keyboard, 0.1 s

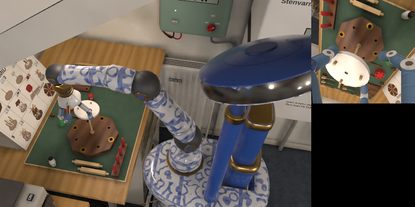R -319 1046 816, 9 99 8, -93 6 36, 96, tips 0 -63 146, 36 21 146, -54 35 147. Base. Camera 2062, 0 77 64, 100 0 0

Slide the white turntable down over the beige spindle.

> s1 i1 l2 x10 thumb 0 -1 0 index 1 0 0 middle -1 1 -1
